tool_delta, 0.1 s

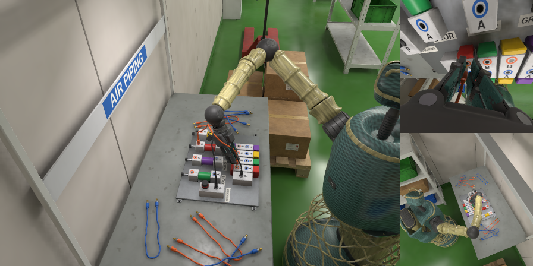R 112 989 991, 35 88 -31, 63 2 78, 13. Base. Camera 1078, -3 64 77, 100 4 0

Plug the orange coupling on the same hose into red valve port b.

R502501503500500500487 B500500500
